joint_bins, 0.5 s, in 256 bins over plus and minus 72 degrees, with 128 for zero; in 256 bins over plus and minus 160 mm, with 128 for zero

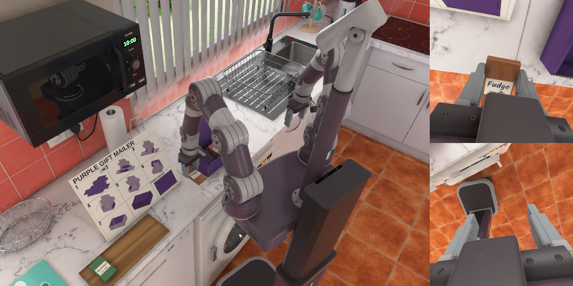R joints 31 -7 21 132 2 31 -32, 275 -312 1182, 7 -2 -100, -1 -100 2, 80. L joints -5 32 19 112 -3 17 18, 403 165 1040, 0 1 -100, 19 -98 -1, 49. Torso joints 881. Base. Camera -424 696 2137, 57 -45 -69, -61 -79 2

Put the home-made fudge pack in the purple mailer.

128 128 128 128 128 128 128 217 101 140 123 108 128 135 155 112 128 128 128 128
